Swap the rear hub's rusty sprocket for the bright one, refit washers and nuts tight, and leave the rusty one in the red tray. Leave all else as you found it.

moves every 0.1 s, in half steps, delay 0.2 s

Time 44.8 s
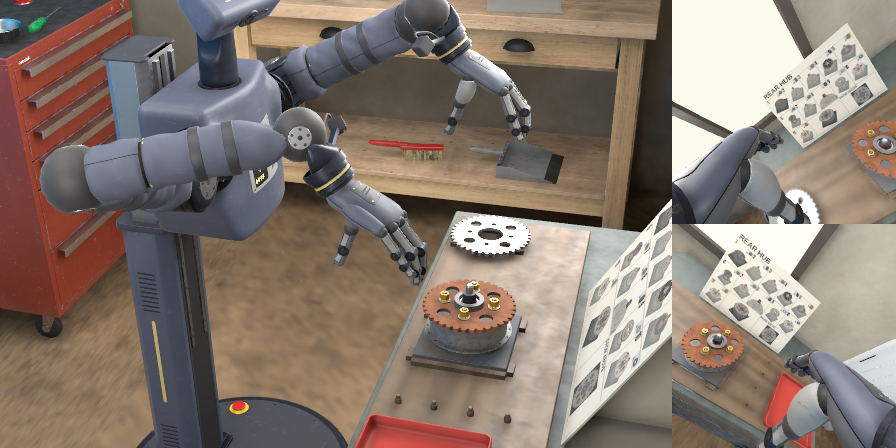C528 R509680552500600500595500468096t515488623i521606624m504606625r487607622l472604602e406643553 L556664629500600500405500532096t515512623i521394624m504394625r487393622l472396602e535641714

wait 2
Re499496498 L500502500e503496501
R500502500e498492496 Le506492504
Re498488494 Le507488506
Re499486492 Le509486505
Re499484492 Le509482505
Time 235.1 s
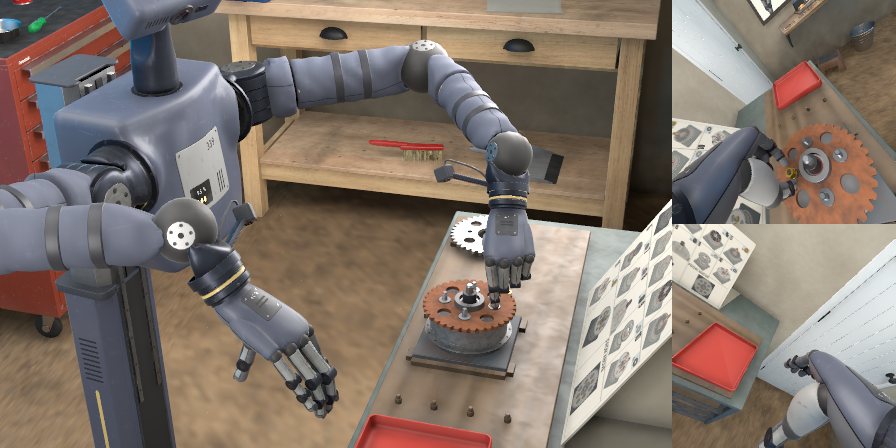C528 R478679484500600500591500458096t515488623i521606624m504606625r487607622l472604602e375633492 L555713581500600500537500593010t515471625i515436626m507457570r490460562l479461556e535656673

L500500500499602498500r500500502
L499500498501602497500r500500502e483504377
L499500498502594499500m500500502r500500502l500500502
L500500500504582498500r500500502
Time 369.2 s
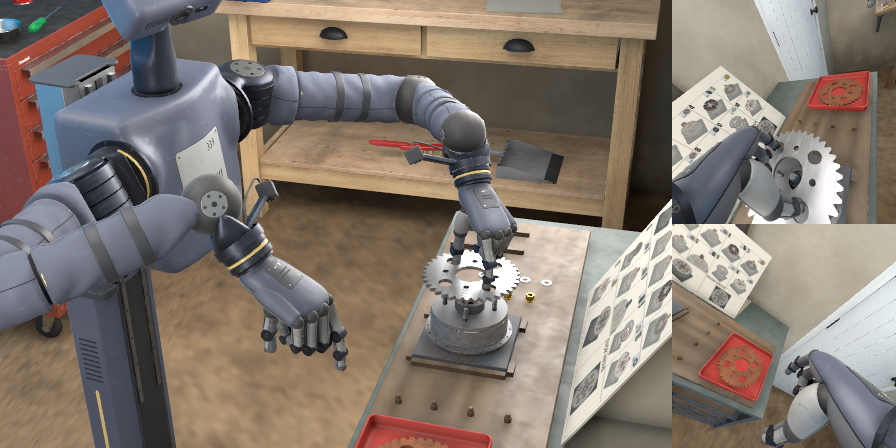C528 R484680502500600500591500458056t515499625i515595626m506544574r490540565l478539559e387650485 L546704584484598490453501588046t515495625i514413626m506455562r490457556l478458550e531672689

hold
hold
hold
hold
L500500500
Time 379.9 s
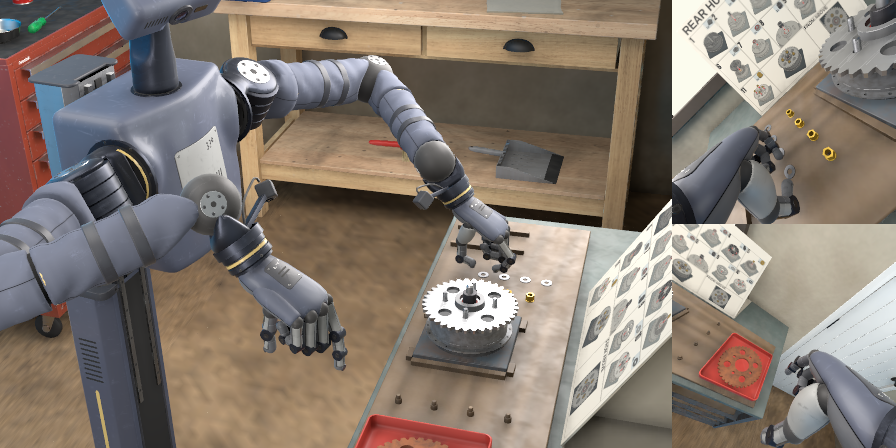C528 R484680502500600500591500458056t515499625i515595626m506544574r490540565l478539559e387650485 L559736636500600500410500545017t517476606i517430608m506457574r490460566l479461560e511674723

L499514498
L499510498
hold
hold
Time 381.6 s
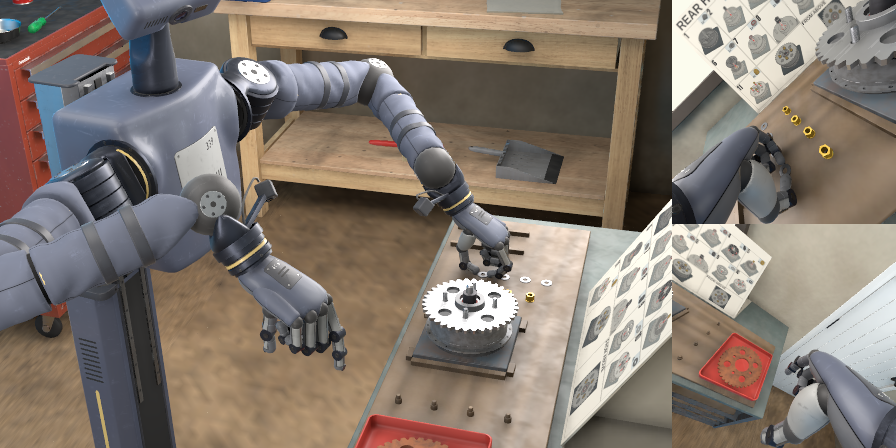C528 R484680502500600500591500458056t515499625i515595626m506544574r490540565l478539559e387650485 L559738636500600500410500545006t517469607i518439608m506457574r490460566l479461560e511675723

Lm500500497l501500497
Lt501492496i502508496m500500497r500500497l501500497
Lm500500497r500500497
Lm500500497l500500498
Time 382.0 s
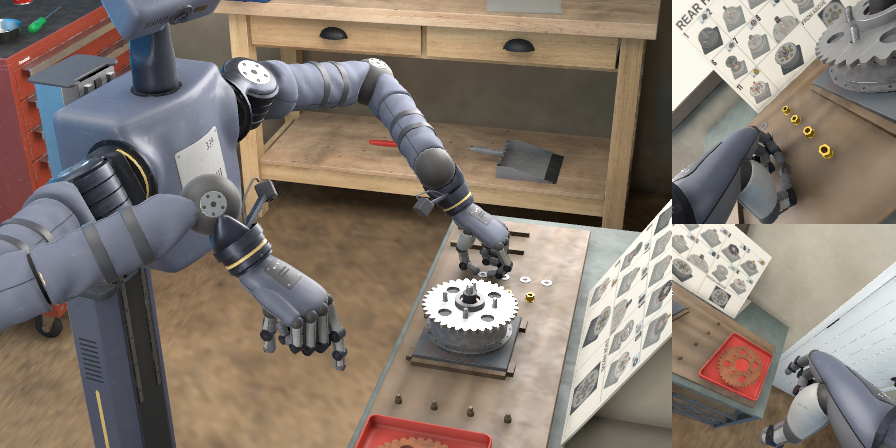C528 R484680502500600500591500458056t515499625i515595626m506544574r490540565l478539559e387650485 L559738636500600500410500545006t517468607i518439608m506457571r490460563l479461557e511675723

Lm500500497r500500497l500500498
hold
Lm500500497r500499497l500499498
L500500500
L500496500m500500497l500499498
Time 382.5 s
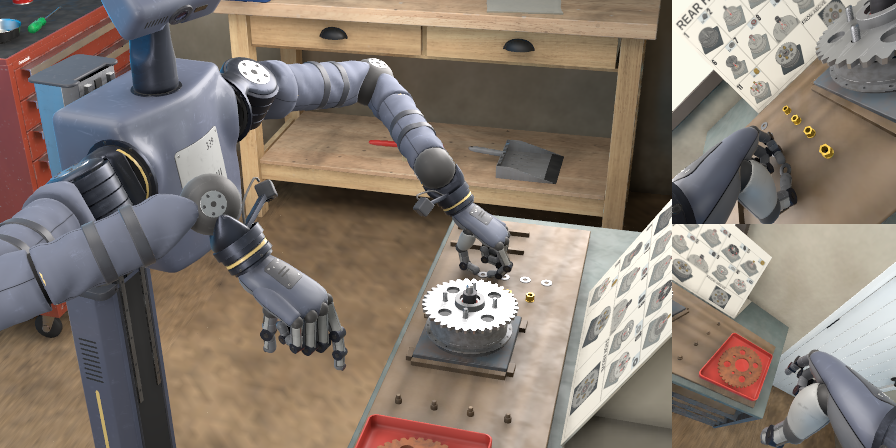C528 R484680502500600500591500458056t515499625i515595626m506544574r490540565l478539559e387650485 L559738636500600500410500544005t518468606i519439607m506457566r491460558l479460553e511675723

L500490500m500499498r499499499
L500482500
L499472498
L498462494m500499499r500499499l500499499
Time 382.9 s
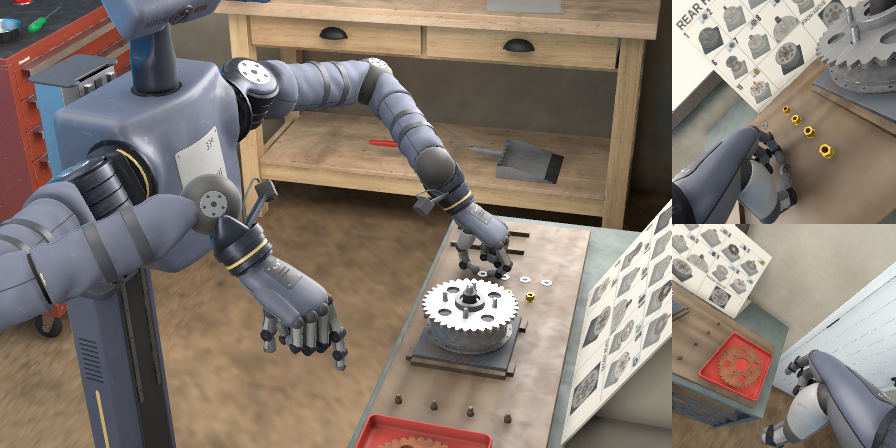C528 R484680502500600500591500458056t515499625i515595626m506544574r490540565l478539559e387650485 L559737636500600500410500545006t518468606i519439607m506456563r490459557l478459551e511674723

L497452484
L493442468
L488438451
L484438437
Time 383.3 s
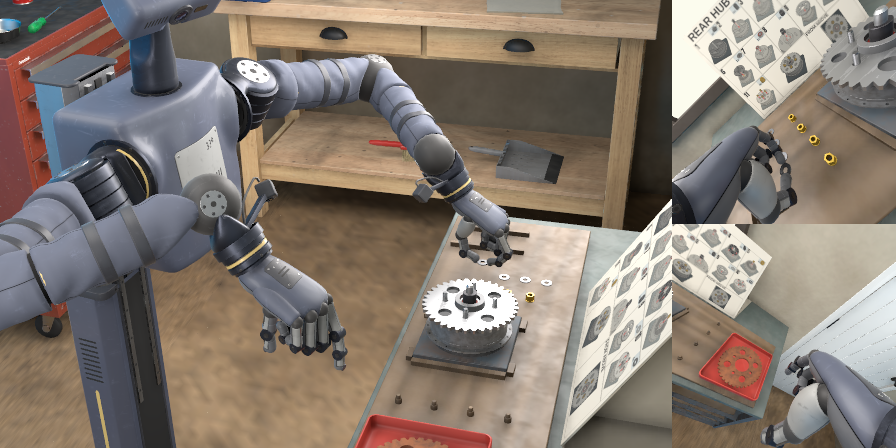C528 R484680502500600500591500458056t515499625i515595626m506544574r490540565l478539559e387650485 L558728634500600500410500544006t518468606i519439607m506455563r490458556l478458551e513673721

L482438427
L482438423e547492432
L481446419
L479456415
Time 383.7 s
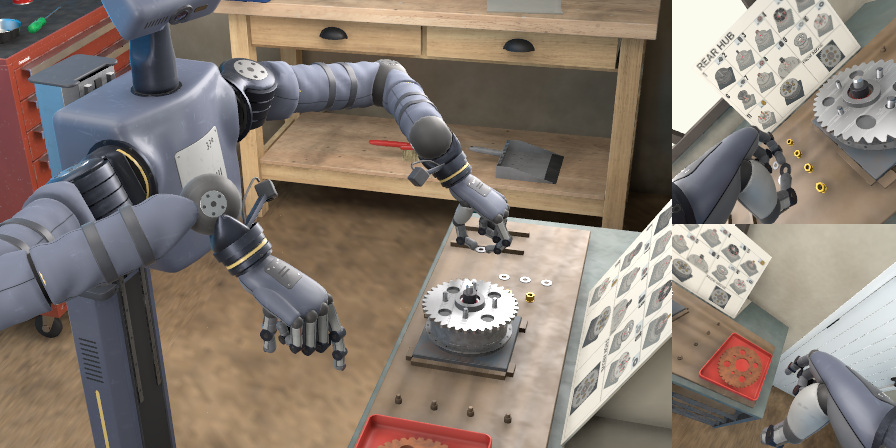C528 R484680502500600500591500458056t515499625i515595626m506544574r490540565l478539559e387650485 L555715620500600500410500545006t518468606i519439607m506455563r490458556l478458551e522672709

L478474416
L481492423
L487516443
L491530463
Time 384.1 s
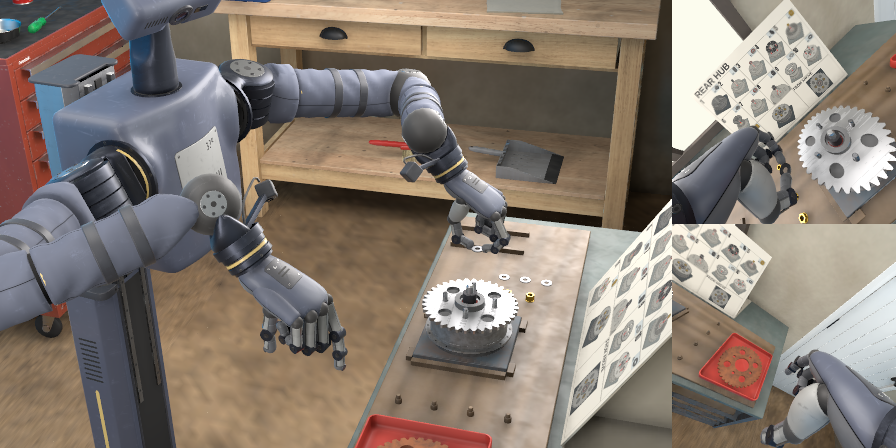C528 R484680502500600500591500458056t515499625i515595626m506544574r490540565l478539559e387650485 L550707602500600500410500545006t518468606i519439607m506455563r490458556l478458551e530672691

L495532483
L498528494
L500520500e499502503
L500512500
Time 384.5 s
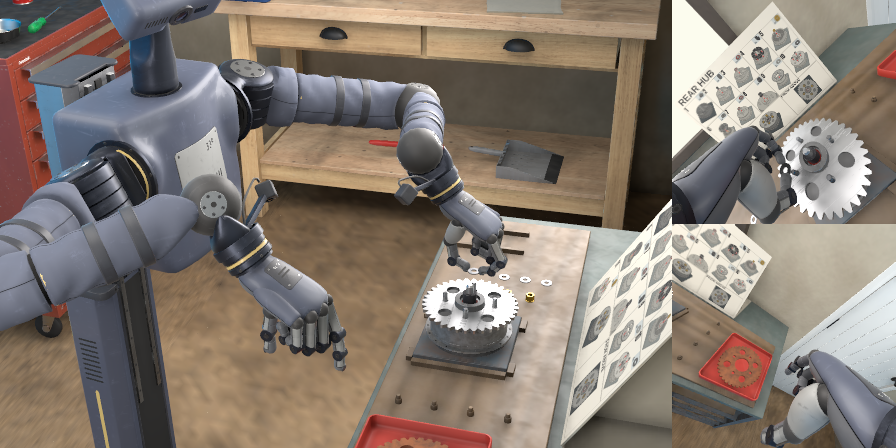C528 R484680502500600500591500458056t515499625i515595626m506544574r490540565l478539559e387650485 L549712594500600501410499545006t518468606i519439607m506455563r490458556l478458551e531676686

hold
hold
hold
hold
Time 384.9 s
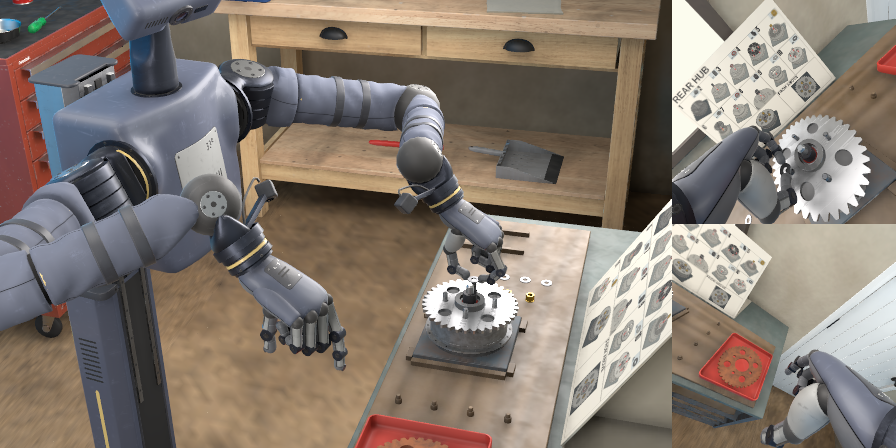C528 R484680502500600500591500458056t515499625i515595626m506544574r490540565l478539559e387650485 L549715594500600500410500545006t518468606i519439607m506455563r490458556l478458551e531676686

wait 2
L500502500
L500506500
L500510500
L500512500
L500514500
L500514500
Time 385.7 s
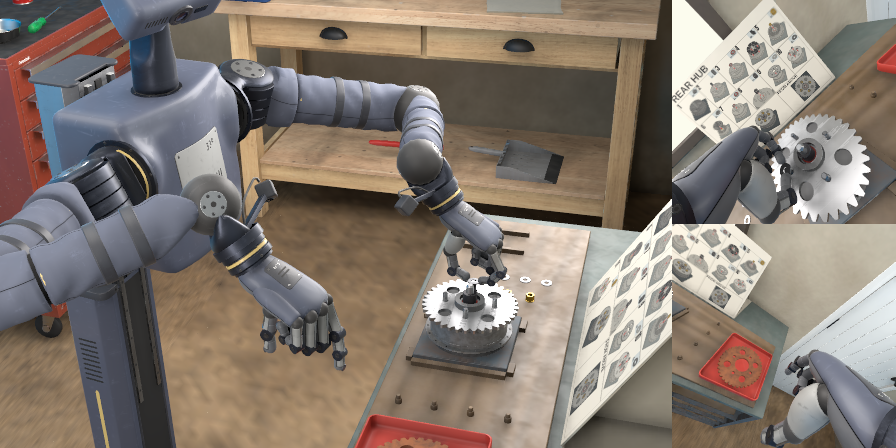C528 R484680502500600500591500458056t515499625i515595626m506544574r490540565l478539559e387650485 L549716594500600500410500545006t518468606i519439607m506455563r490458556l478458551e531677686

L500510500499498498500
L500506500
L500504500500500500500
hold
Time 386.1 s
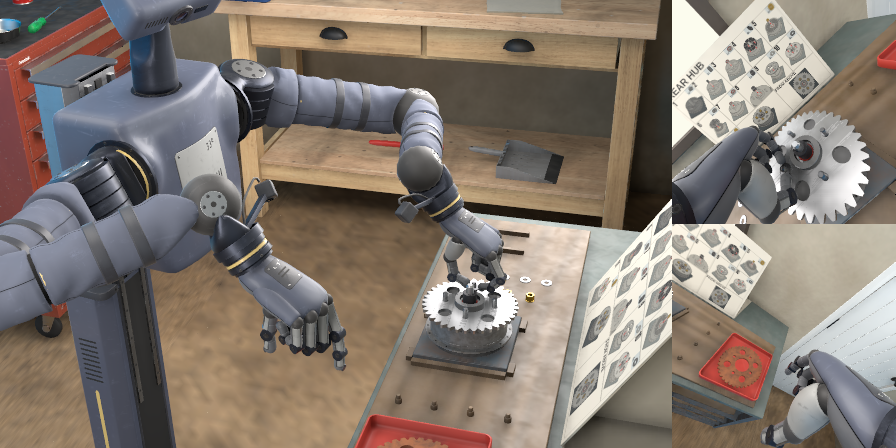C528 R484680502500600500591500458056t515499625i515595626m506544574r490540565l478539559e387650485 L549719594501600500410500544006t518468606i519439607m506455563r490458556l478458551e530678686

hold
hold
Lt500496498i500504498
Lt500501500i500501500
Lt500502500i500498500
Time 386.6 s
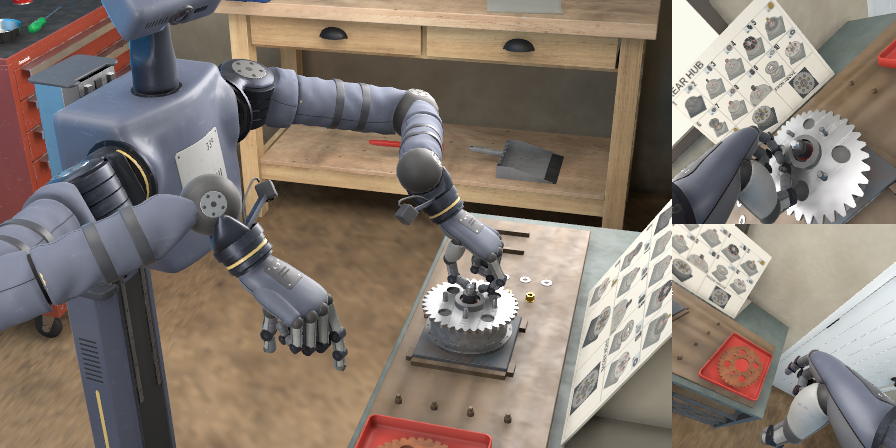C528 R484680502500600500591500458056t515499625i515595626m506544574r490540565l478539559e387650485 L549719594500600500410500544006t518468607i519439607m506455563r490458556l478458551e530678686

L500498500t500503501i500497500
L500494500t500505500i500494500m500500501r500500501l500500501
L500488500t499506501i499493500m500501505r500500503l500501503
L500476500t499504500m500502507r500501504l501503504
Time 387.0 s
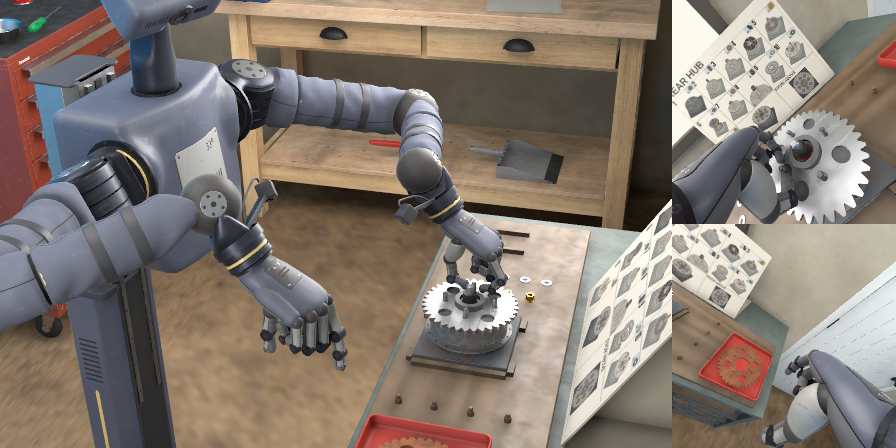C528 R484680502500600500591500458056t515499625i515595626m506544574r490540565l478539559e387650485 L549719594500600500410500544011t518471607i519436607m506455563r490458556l478458551e530678686

L501462502500502500500i498497500m500502508r500502507l500501504
L503454507500504500500t500501499i499499500m500500506r500500504l500501502
L508452518500506500500m500500504r500500504l500500502
L519464540500508500500m500499503r500500502
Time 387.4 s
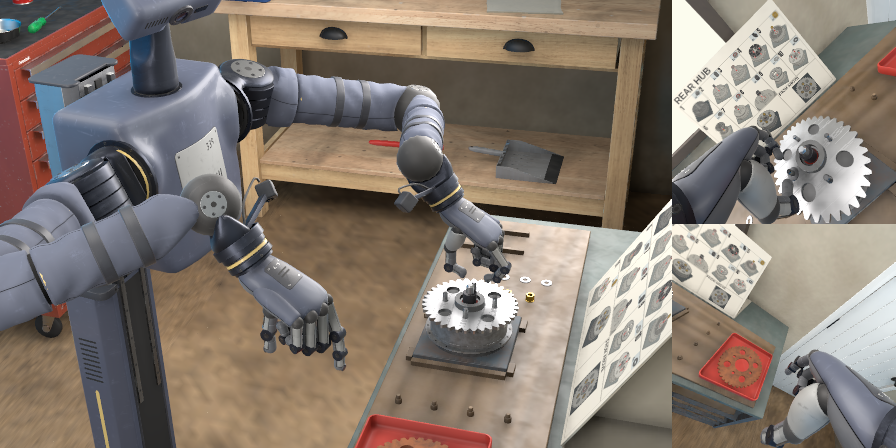C528 R484680502500600500591500458056t515499625i515595626m506544574r490540565l478539559e387650485 L549712595500600500411500545017t517475607i517431607m506457571r490459563l478460555e531675687

L528484560500510500500r500500502l501500502
L536506574500512500500m500500501r500500502e472490582
L539524581500514500500l500500502e464490585
L541538581500516500500r500501501l500500502
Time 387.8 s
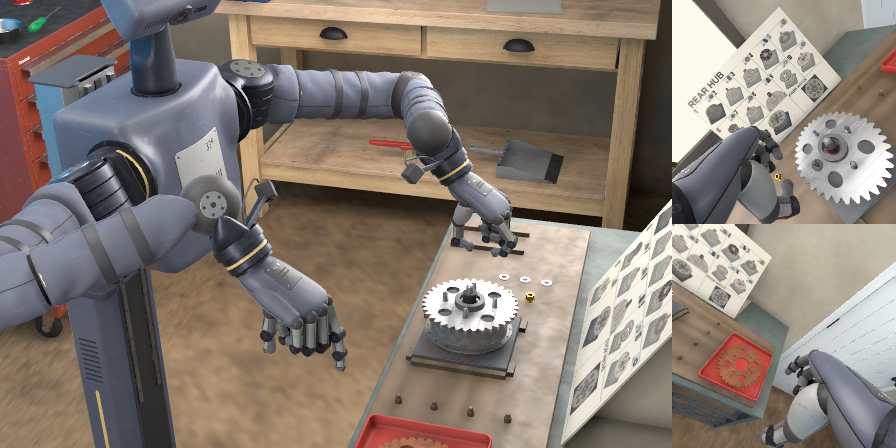C528 R484680502500600500591500458056t515499625i515595626m506544574r490540565l478539559e387650485 L555707606501600500414500552018t517476606i517431607m506456574r490459565l479461557e527672699

L539548577500516500500
L535554572500516500500
L533556568500514500500
L529558557500512500500
